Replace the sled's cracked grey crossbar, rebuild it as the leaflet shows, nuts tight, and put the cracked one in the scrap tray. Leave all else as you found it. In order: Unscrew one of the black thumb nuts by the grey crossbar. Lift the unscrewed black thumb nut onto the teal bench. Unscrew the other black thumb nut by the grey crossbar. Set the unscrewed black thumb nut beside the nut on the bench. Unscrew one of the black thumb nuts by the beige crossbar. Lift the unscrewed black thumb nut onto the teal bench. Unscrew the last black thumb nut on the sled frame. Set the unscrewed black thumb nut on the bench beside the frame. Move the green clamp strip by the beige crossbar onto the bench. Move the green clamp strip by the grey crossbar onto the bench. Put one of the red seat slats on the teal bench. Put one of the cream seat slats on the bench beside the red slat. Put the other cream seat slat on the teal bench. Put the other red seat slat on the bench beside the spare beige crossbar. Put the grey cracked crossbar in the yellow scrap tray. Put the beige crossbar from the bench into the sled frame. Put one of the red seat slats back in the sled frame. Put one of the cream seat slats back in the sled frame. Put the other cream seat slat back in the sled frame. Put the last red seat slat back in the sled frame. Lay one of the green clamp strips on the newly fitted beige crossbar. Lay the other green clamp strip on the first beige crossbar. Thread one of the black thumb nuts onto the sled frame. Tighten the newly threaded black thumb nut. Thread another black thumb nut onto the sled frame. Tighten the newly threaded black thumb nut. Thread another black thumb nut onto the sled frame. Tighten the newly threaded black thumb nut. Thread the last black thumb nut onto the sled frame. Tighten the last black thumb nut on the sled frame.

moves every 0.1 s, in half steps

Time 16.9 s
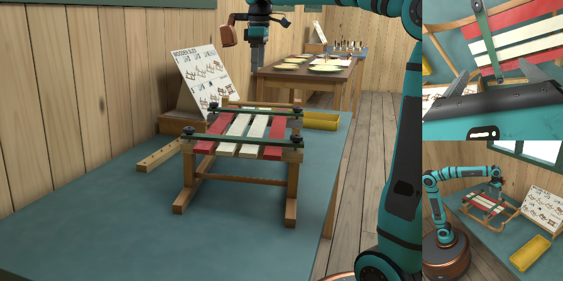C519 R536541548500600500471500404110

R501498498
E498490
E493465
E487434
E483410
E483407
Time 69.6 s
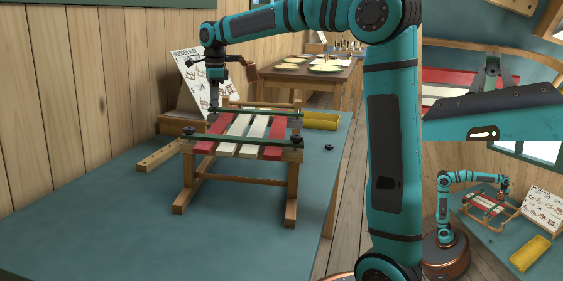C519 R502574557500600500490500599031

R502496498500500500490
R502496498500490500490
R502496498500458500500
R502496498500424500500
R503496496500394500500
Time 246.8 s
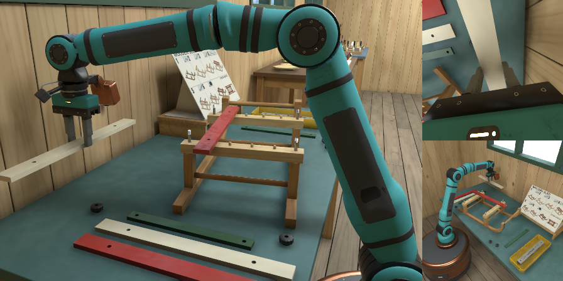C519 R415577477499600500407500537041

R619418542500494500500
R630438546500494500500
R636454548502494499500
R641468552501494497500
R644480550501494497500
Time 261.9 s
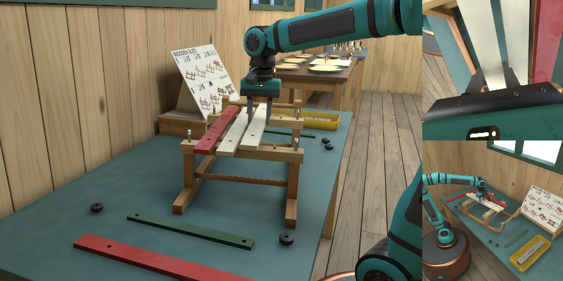C519 R534576511499600500403499524041

hold
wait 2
R502498500
R502500500
R502504500
R502508500
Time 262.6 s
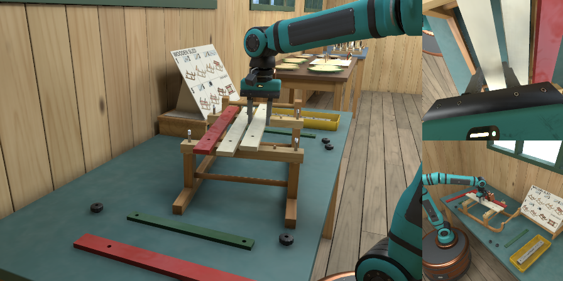C519 R534577511499600500403499524041

R502512500
R502512500
R501514498
R501514498
R502510500502500500500
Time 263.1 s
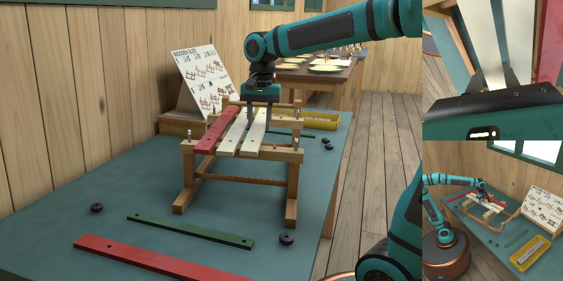C519 R534580511499600500403499524041

R502504500
hold
hold
R501502498500500500510
R501502498500500500508
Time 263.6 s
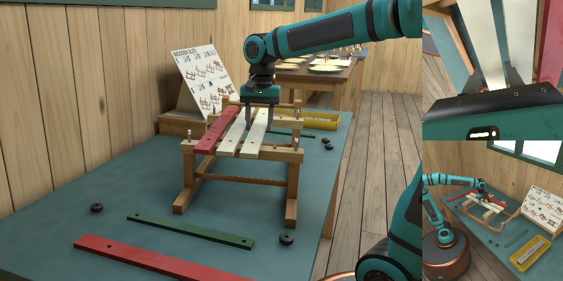C519 R534581511500600500403500524052

hold
hold
R502490500
R502476500
R498458492
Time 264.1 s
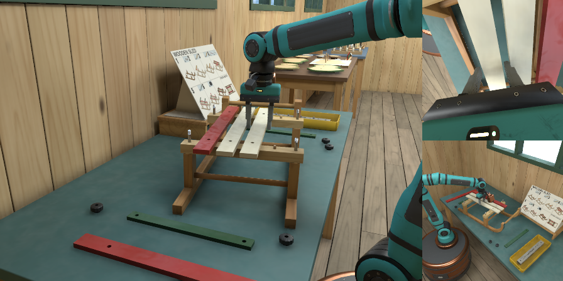C519 R534579511500600500403500524049

R490444478500498500500
R475444449500492500500
R457458416500484500500
R443476386500474500500
R433488369500462500500
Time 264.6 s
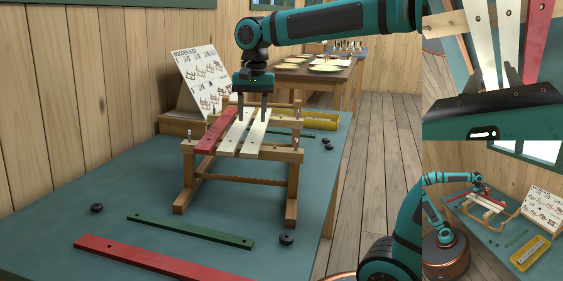C519 R525570495500600501401500513049

R430496361498454500500
R428498358498448502500
R430500359498446502500
R429500357498444502500
R429500358498444502500
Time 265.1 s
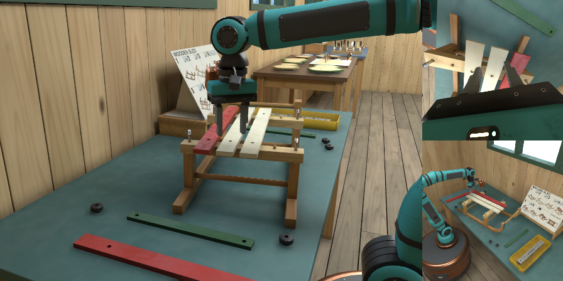C519 R509570463500600501404501472049

R427498359498444501500
R428500359497444501500
R427504358496444500500
R430514358497446501500
R430526361497446501500
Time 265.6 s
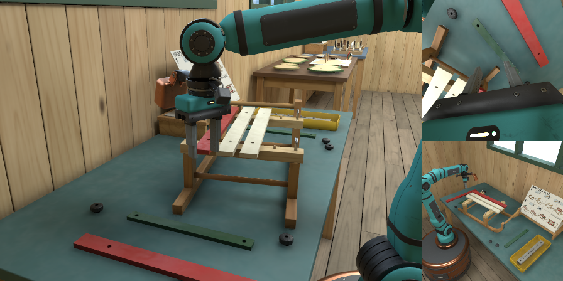C519 R492571432500600501425501434049

R433544366497446500500
R436568376497446500500
R445592392497450500500
R455616412497458502500
R468628437497470502500
